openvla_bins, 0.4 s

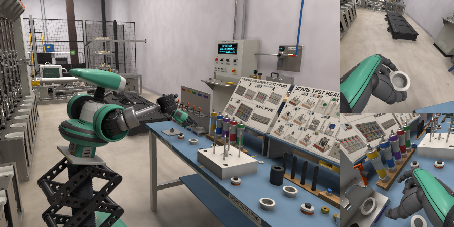R 142 62 1766, 59 54 60, 60 20 -77, 51, tips 15 1 125, 15 91 125, 6 44 72, -10 41 63, -21 40 57. L -309 -83 2101, 64 57 51, 49 21 -85, 35, tips 15 -12 124, 15 -79 125, 6 -45 62, -10 -43 56, -22 -42 51. Base. Camera 1407, 0 -97 -25

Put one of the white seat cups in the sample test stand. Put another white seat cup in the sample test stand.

143 107 56 127 116 125 137 128 128 128 128 128 128 128 128 129 128 128 128 128 128 129 128 128 128 128 128 128 52 128 128 128 128 128 128 128 128 128 128 128 128 128 128 128 128 128 128
